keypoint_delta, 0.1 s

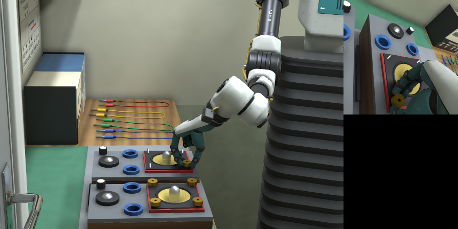R 61 566 1234, 0 100 0, -88 0 48, 16, tips 15 30 124, 24 60 125, 7 62 125, -10 43 56, -22 41 51. Base. Camera 697, 1 34 94, 100 -4 0

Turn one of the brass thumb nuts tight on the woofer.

R499500501511500508493500491t500496500i500504500m500504500r500499500l500500500
